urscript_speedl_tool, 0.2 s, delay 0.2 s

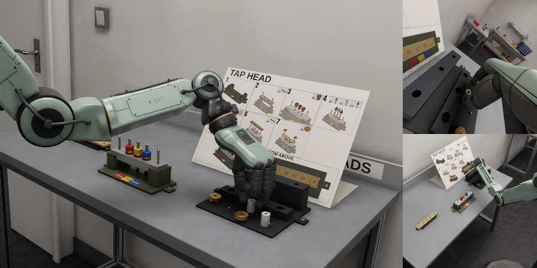R 139 415 896, 5 100 -4, 78 -6 -62, 9, tips 20 36 149, 21 76 151, 8 52 90, -13 48 79. Camera 453, 2 29 96, 100 -6 0

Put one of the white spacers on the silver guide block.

speedl(in_tool([0.000, 0.000, 0.000, 0.00, 0.00, 0.00]), a=5)
rq_move(255)
set_thumb([0.000, 0.002, -0.009])
set_index([-0.003, -0.007, -0.008])
set_middle([0.000, 0.000, 0.000])
set_ring([0.000, 0.000, 0.000])
